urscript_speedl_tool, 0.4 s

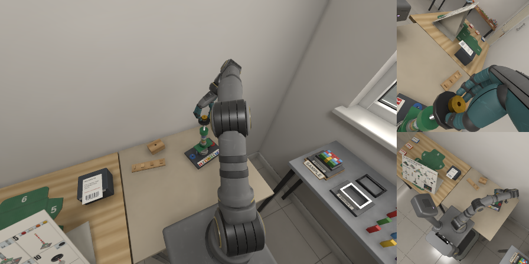R 27 484 529, -2 100 -4, -92 -3 -39, 29, tips 12 18 105, 17 61 105, 3 60 106. Base. Camera 750, 0 74 67, 100 0 0

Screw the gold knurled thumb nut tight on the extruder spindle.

speedl(in_tool([0.000, 0.000, 0.001, 0.00, 0.00, 0.05]), a=5)
rq_move(202)
set_thumb([0.000, -0.006, 0.000])
set_index([0.000, -0.012, 0.000])
set_middle([0.000, -0.015, 0.000])
set_base([0.000, 0.000, 0.000])
